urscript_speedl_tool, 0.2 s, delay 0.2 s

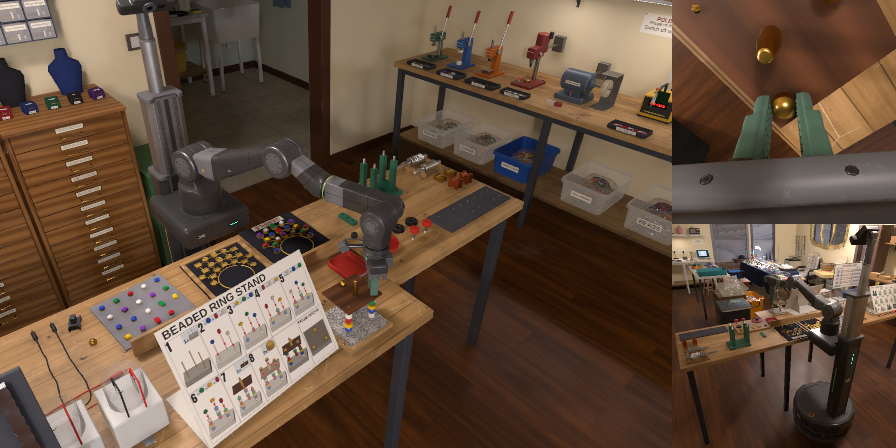R 113 928 1053, 0 100 0, -11 0 99, 19. Base. Camera 1065, 1 56 83, 100 -1 0

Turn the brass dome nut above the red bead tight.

speedl(in_tool([0.000, 0.000, 0.000, 0.01, 0.01, 0.32]), a=5)
rq_move(176)
set_base([0.000, 0.000, 0.00])
